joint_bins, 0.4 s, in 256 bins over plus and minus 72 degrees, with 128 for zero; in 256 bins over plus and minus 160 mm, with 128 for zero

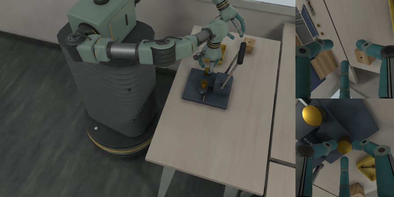R joints 100 -9 -104 64 -105 99 101, 512 115 113, -1 -3 -100, -49 87 -2, 34, tips 0 -25 146, 21 12 146, -23 13 146. L joints 69 69 -63 116 -139 73 -139, 572 341 168, 69 -16 -71, -72 -28 -64, 50, tips 0 33 146, 28 -17 146, -29 -16 146. Torso joints 258. Base. Camera 747 -793 1163, -32 48 -82, 87 49 -5

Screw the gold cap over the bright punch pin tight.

131 128 124 132 132 122 47 70 128 128 128 128 128 128 129 129 128 128 128 128 128 128 128 128 90 128 128 128 128 128 128 128 128 128 128 128 128 128
